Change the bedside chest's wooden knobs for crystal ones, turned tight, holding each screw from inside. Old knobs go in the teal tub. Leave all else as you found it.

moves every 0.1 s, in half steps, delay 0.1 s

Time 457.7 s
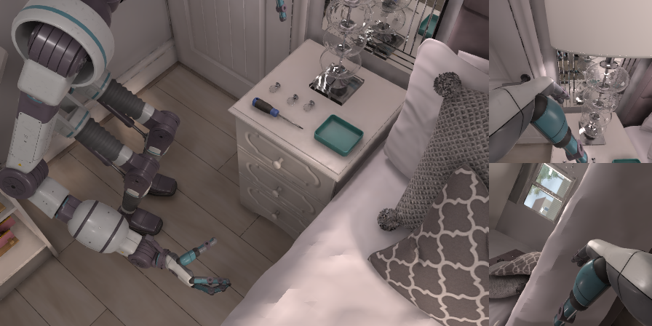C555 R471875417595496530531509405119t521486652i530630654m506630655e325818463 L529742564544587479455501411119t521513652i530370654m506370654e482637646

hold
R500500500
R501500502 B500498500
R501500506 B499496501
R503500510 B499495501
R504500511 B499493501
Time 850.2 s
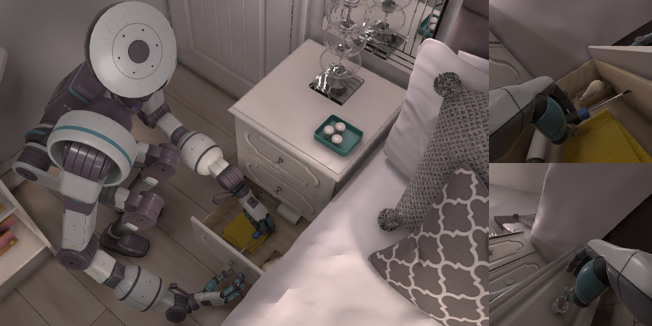C555 R479958439565500576571462440036t519536652i534591655m509591654e350897439 L506955487520596483424527560025t521466653i533422655m509420654e396898594

R491514509t500492501
R486510512t502491501e493496495
R484504516t503489502e484494488
R484496516t506488502e479492491
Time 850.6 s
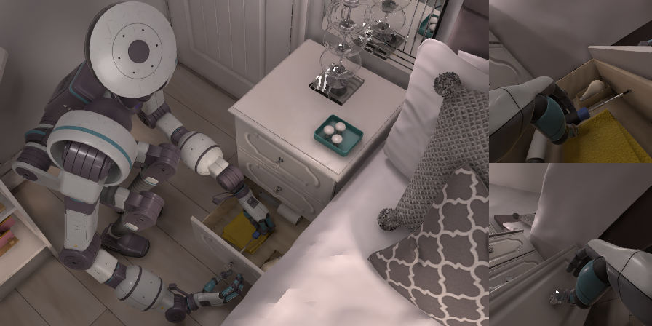C555 R477961441565500576570461440041t514530652i534591655m509591654e349897438 L506955487520596483424527560025t521466653i533422655m509420654e396898594

R485488515t508490502
R489480513t510494501
R496476509t511499501
R501478502t509504500
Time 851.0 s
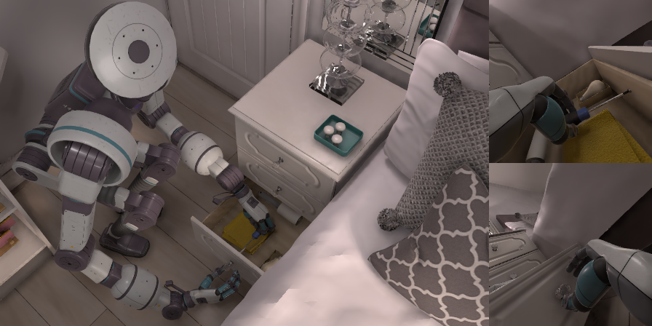C555 R474958444565500576571461441056t521516654i534591655m509591654e344895438 L505955487520596482424527559025t521466653i533422655m509420654e396898594

R502488499t506507500
Rt503509499
Rt500510499
Rt499510499
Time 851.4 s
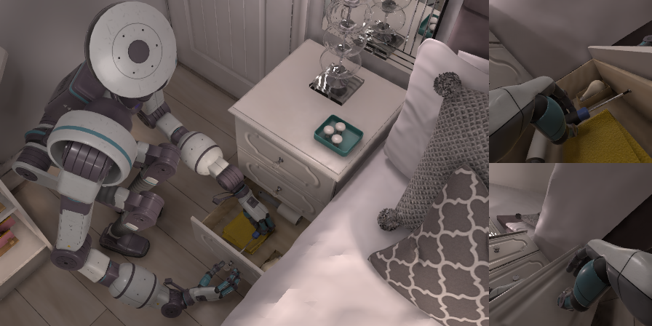C555 R474957444564500576571462440053t527518654i534591655m509591654e343895438 L505955487520596483424527559025t521466653i533422655m509420654e396898594

Rt497510499
Rt496511499 L498500497
Rt495512499
R504496495t494512499
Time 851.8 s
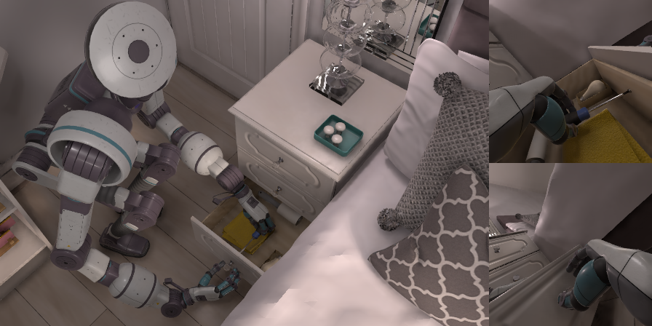C555 R474957444564500576571462440051t526521654i534591655m509591654e343895438 L506955487520596483424527559025t520466653i533422655m509420654e396898594

R509490491t494513498 L497500499
R514486488t493513498
R518490483t493514498
R522498481t491515497
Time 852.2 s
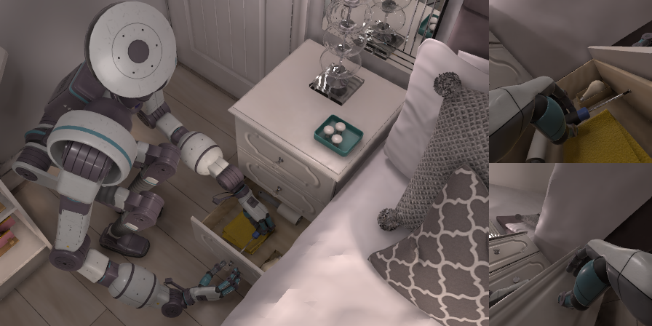C555 R475954443564500577571462440046t527525654i534591655m509591654e343894437 L505955487520596483424527559025t521466653i533422655m509420654e396898594

R520508482
R515514485t489503499
R509520491t492497500
R507520496t496494501 Lt502462486
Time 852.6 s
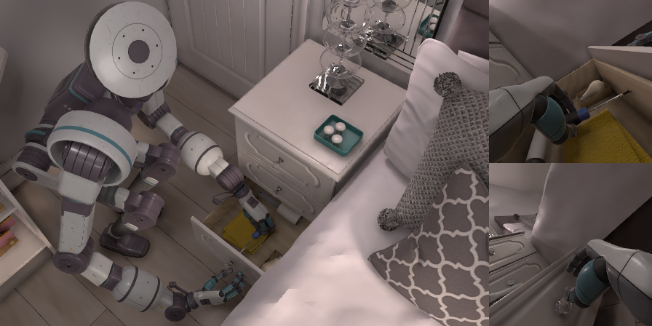C555 R479956439565500576571462440035t516536651i534591655m509591654e347896435 L506955487520596483424527560025t521466653i533422655m509420654e396898594

R501520502t499492501
R496520505t504492502
R491516509t506491502
R486510512t507491502
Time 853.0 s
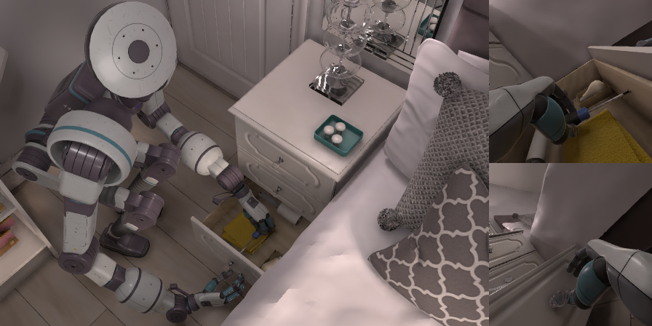C555 R478960440565500576570462440042t517530652i534591655m509591654e350897436 L506955487520596483424527559025t520466653i533422655m509420654e396898594

R484504516t506492501
R484496516t508491501
R485486515t510492501
R490480510t511497501
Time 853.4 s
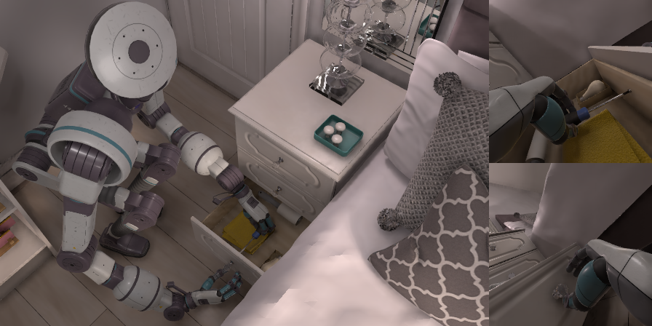C555 R475960443564500576571461441054t520517654i534591655m509591654e347896437 L506955487520596482424527559025t520466653i533422655m509420654e396898594

R496476505t510503500
R500476500t506506500
R506480494t503509500
R510484490t500509499
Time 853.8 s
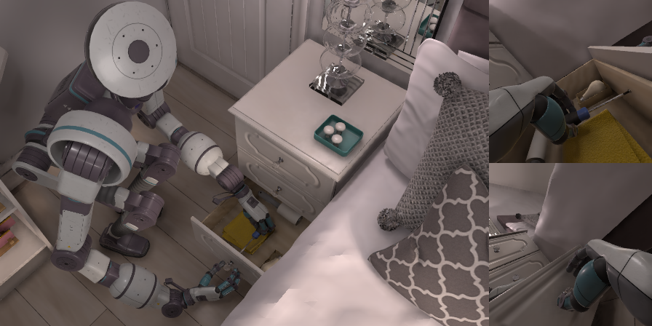C555 R475955443564500576571462441053t528518654i534591655m509591654e343895437 L505955487520596482424527559025t520466653i533422655m509420654e396898594

R516488487t498510499e505502497
R517496486t495510499e511504499 L496502497
R516506484t493509499e519506497
R515514485t492505499
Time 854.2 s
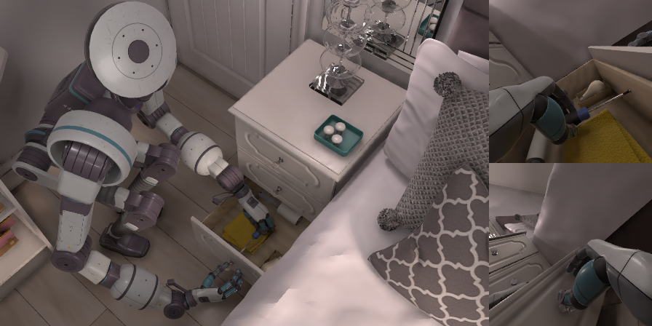C555 R478954441564500576571462440042t529529653i534591655m509591654e345895436 L505955487520596483424527559025t520466653i533422655m509420654e396898594

R511520491t490501500 L499500498
R506522499t491496500
R499524503t492493501
R493524508t495491501
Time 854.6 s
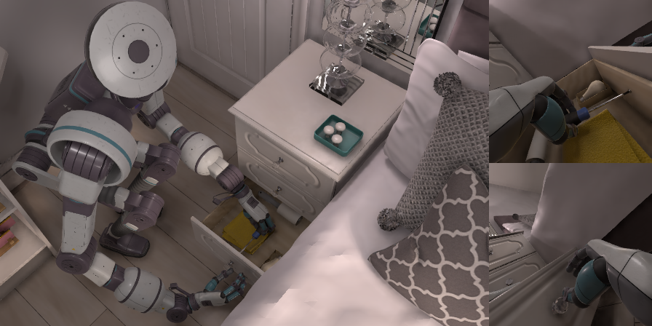C555 R479958439565500576571462440038t518534652i534591655m509591654e349896435 L506955487520596483424527559025t520466653i533423655m509420654e396898594

R489520513t497489501
R486512517t501488502
R484504516t504488502
R484498516t506490502 L497500499
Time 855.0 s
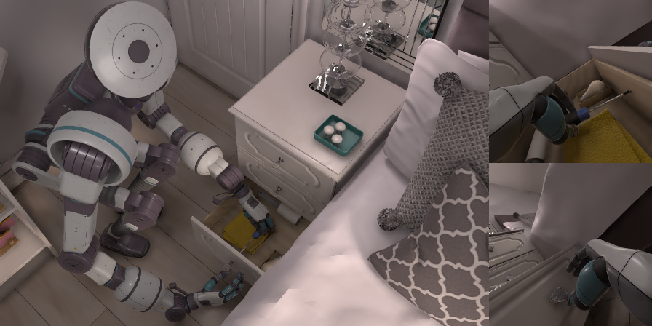C555 R476961442565500576570461440048t513523653i534591655m509591654e349897437 L506955487520596483424527559025t520466653i533423655m509420654e396898594

R485490515t509493501
R489484513t510498501
R494478506t509502500
R500478500t507506500
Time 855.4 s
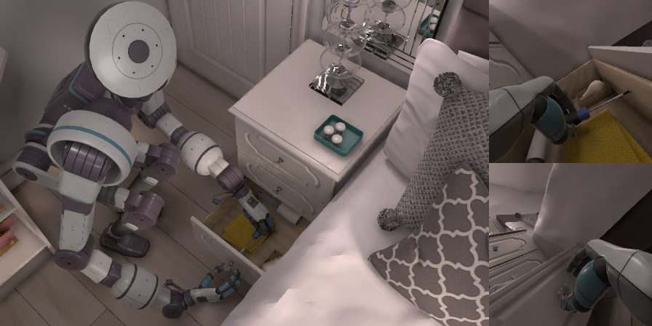C555 R474958444564500576571462441056t521515654i534591655m509591654e345895438 L505955487520596482424527559025t520466653i533422655m509420654e396898594

R506480494t505508499
R510484490t502510499
R516488487t500511499 L496502497
R518496483t497512499
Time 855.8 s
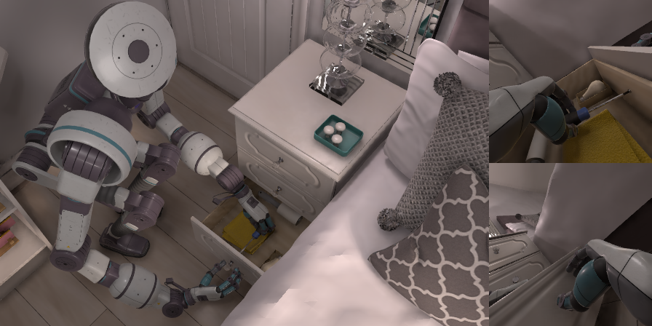C555 R476954443564500577571462440052t529519654i534591655m509591654e343895436 L505955487520596483424527559025t520466653i533422655m509420654e396898594

R518506483t494511499 L497500499
R516514487t492508499
R510522492t490502500
R505524497t491497500
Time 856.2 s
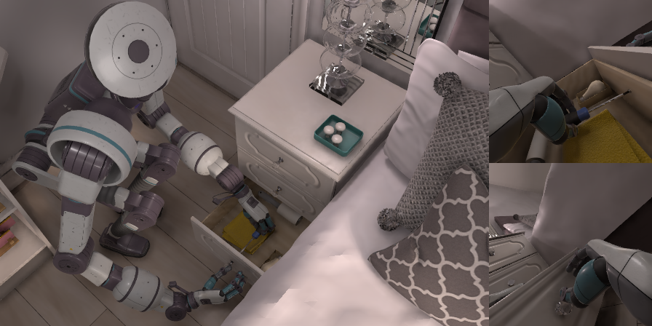C555 R479956440564500576571462440037t525534652i534591655m509591654e347896435 L505955487520596483424527559025t520466653i533422655m509420654e396898594

R499526503t492494501
R497522506t495491501
Rt498489501
Rt501489501
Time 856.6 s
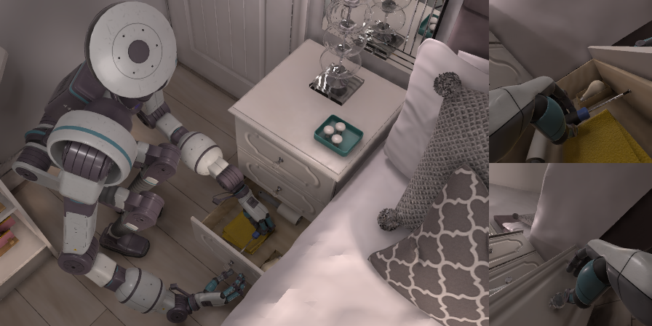C555 R479959440565500576570462440040t516532652i534591655m509591654e350897435 L505955487520596483424527559025t520466653i533422655m509420654e396898594

Rt503489501
Rt504489502
Rt506489502
Rt507490502
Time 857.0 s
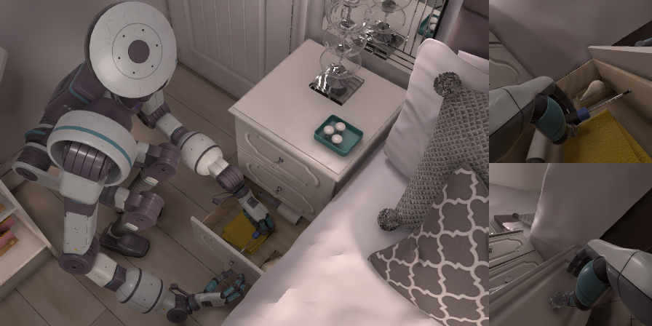C555 R479960440565500576570461440046t515525653i534591655m509591654e350897435 L505955487520596483424527559025t520466653i533422655m509420654e396898594

Rt509492501
Rt510494501
R495502507t511495501
R491506512t512495501
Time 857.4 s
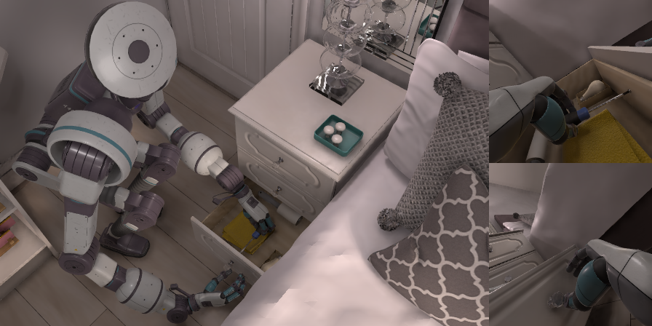C555 R479960440565500576570461441048t516523653i534591655m509591654e350897435 L505955487520596483424527559025t520466653i533422655m509420654e396898594

R485506518t513495501
R483500519t514496501
R483492519e479496516
R487484514t514502500e476494515
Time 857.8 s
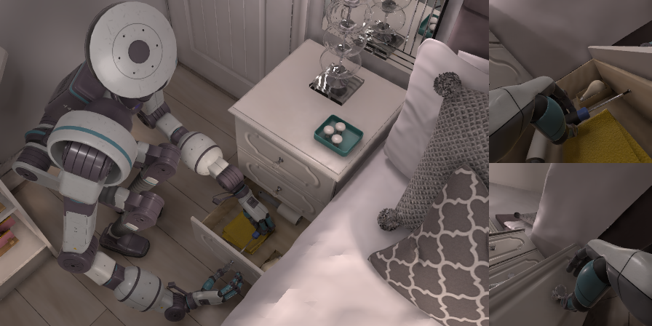C555 R475960443564500576571461441057t525514654i534591655m509591654e348896437 L505955487520596483424527559025t520466653i533422655m509420654e396898594

R491482509t510507499
R497480504t504510499
R502480499t501510499
R506482494t499509499
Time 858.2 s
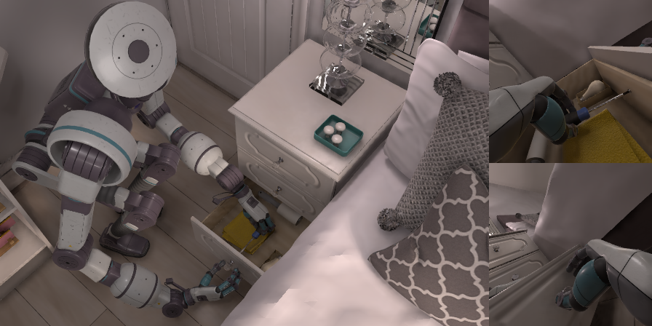C555 R475956444565500576571462440050t531521653i534591655m509591654e344895438 L505955487520596482424527559025t520466653i533422655m509420654e395898594

R510486490t497508500
R513492486t495506500
R515498485t494505500
R516506487t492503500
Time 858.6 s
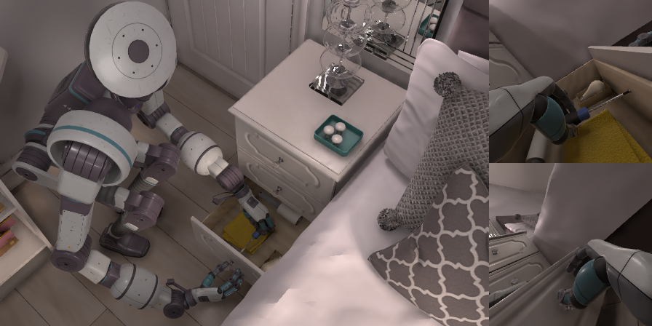C555 R478954441564500576571462440042t530529653i534591655m509591654e344895436 L505955487520596483424527559025t520466653i533422655m509420654e396898594

R513514490t490501499
R509520495t489498500
R504522500t490495500
R498524505t492492501 Lt501462485
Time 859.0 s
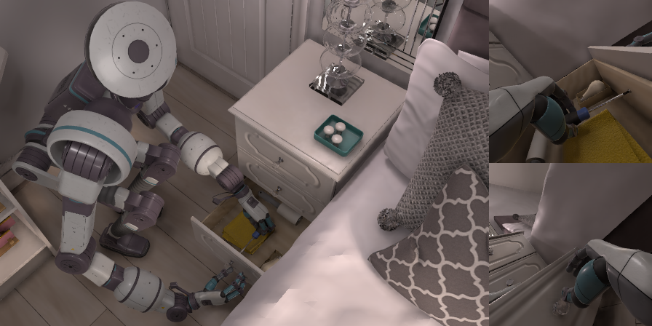C555 R480957439565500576571462440038t519533652i534591655m509591654e349896435 L505955487520596483424527559025t520466653i533422655m509420654e396898594

R492522511t496490501
R489518513t499489501
R486512517t502488501
R483504519t505490501
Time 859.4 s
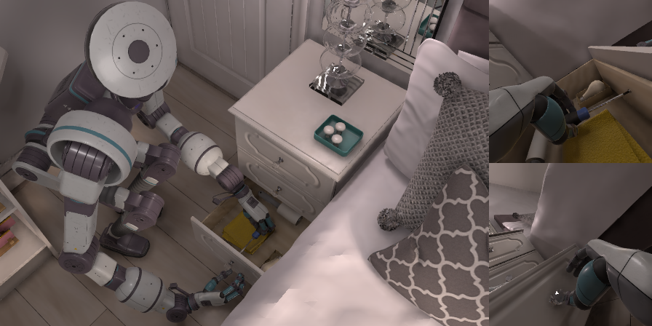C555 R478961441565500576571462440045t514526652i534591655m509591654e350897436 L505955487520596483424527559025t520466653i533422655m509420654e395898594

R484494516t507493501
R485486515t508496501
R490482510t509501501
R496478505t508504500
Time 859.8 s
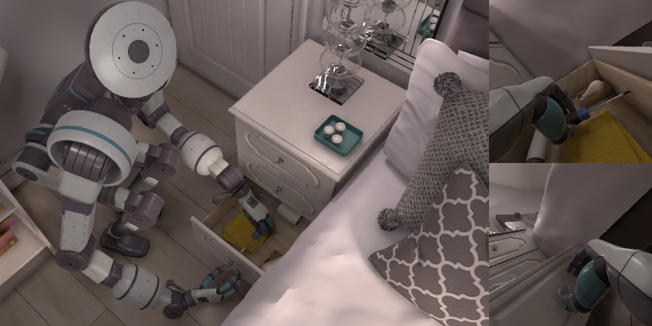C555 R475959444565500576571462441055t519516653i534591655m509591654e345896438 L505955487520596482424527559025t520466653i533422655m509420654e395898594

R502478499t507507500
R508480493t505510500
R512486489t502511500
R515490485t499512499
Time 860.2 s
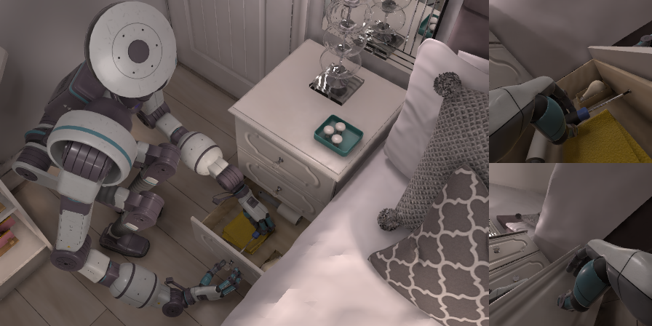C555 R476955444564500577571462441053t528518654i534591655m509591654e343895437 L505955487520596482424527559025t520466653i533422655m509420654e395898594

R516498484t496511499 L498502497
R518506483t493511498e520506498
R516514484t491512498e523508501
R510522490t490507499
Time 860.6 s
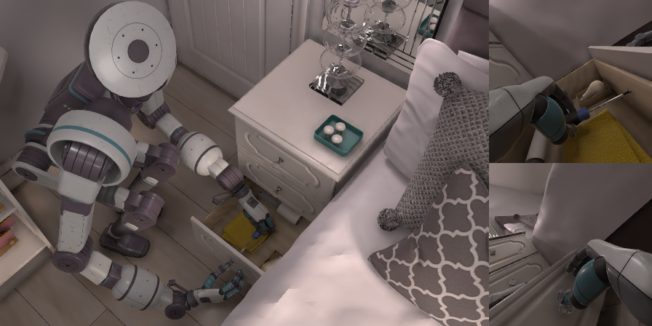C555 R479955441565500576571462440039t527532652i534591655m509591654e346895436 L505955487520596483424527559025t520466653i533422655m509420654e396898593

R505526497t490500500
R499524503t493495501
R493522508t496493501
R488516511t499491501
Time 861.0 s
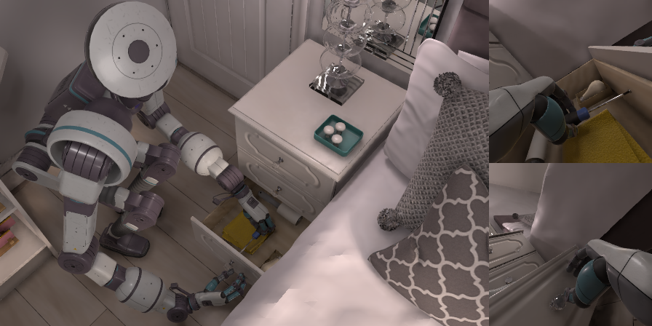C555 R479959440565500576571462440037t516534652i534591655m509591654e350897436 L506955487520596483424527559025t520466653i533422655m509420654e396898593

R485510515t502489501
R484504516t504489502
R484496516t506489502
R484488516t509489502
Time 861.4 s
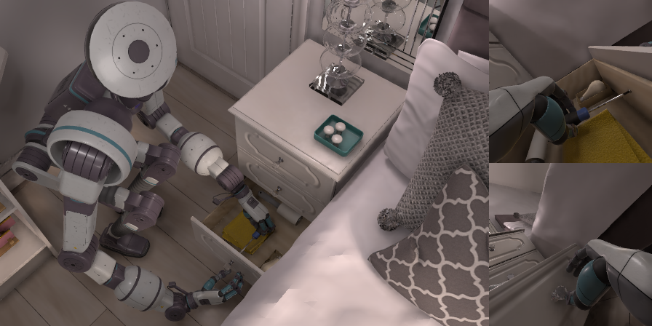C555 R476960442565500576570461440041t510530652i534591655m509591654e348896437 L506955487520596483424527559025t520466653i533422655m509420654e396898593

R487488514t512488502
R491490512t516487502
Rt519488502
Rt518497501
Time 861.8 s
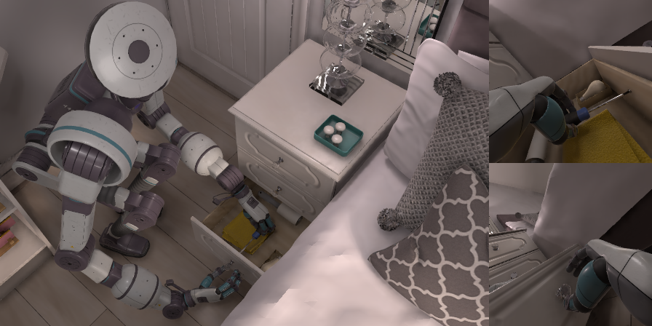C555 R475959444565500576570461441056t521515653i534591655m509591654e346896438 L505955487520596482424527559025t520466653i533422655m509420654e396898593

Rt510503500
R497504502t498502500i500496500m500497500
R490506508t493502500i500495500m500495500
R486508512t492502500i500495500m500495500
